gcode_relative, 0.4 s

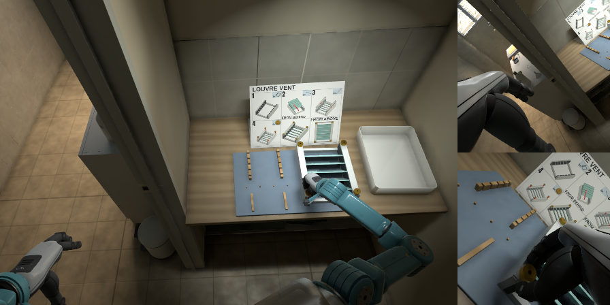R 367 -532 94, 1 0 -100, 86 -50 1, 34, tips 15 22 124, 21 71 125, 4 71 126. L 434 217 599, 0 0 -100, -82 57 0, 96, tips 15 12 123, 21 -106 124, 4 -106 125. Base. Camera 102 56 1216, 46 -34 -82, -64 -76 -4

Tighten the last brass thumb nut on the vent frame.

T1 G91 G1 X-3.8 Y1.2 Z34.8 A0.1 B0.5 C0.0 S35.6
T1 M100 (index) -0.3 1.1 -0.1
T1 M100 (middle) 0.0 0.1 -1.2
